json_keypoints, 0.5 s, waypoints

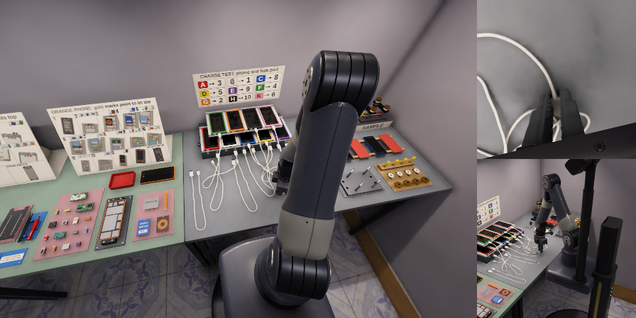R 359 -107 19, -1 1 -100, -90 44 1, 11. Base. Head -11 52. Camera 15 139 735, 60 -12 -79, -19 -98 0
{"arm": {"points": [360.2, -107.8, 139.3, 373.4, -113.7, 19.1, 345.2, -100.0, 19.5]}, "base": [0.0, 0.0, 0.000], "head": [-0.190, 0.909]}

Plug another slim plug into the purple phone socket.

{"arm": {"points": [414.3, -132.2, 194.4, 422.5, -141.6, 74.4, 404.5, -122.8, 74.5]}, "head": [-0.191, 0.908]}
